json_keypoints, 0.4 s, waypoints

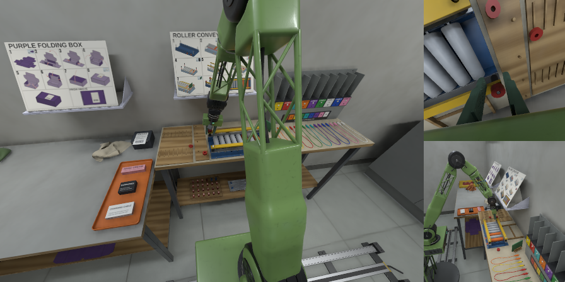R 714 91 72, 15 12 -98, 9 99 14, 34. Base. Camera 23 182 627, 74 -11 -66, -15 -99 0
{"arm": {"points": [695.9, 76.4, 189.8, 711.3, 64.3, 68.4, 716.2, 117.7, 75.7]}, "base": [0.0, 0.0, 0.000]}

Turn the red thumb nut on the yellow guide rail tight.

{"arm": {"points": [701.5, 80.8, 198.7, 719.8, 60.9, 78.1, 718.7, 120.4, 82.9]}}
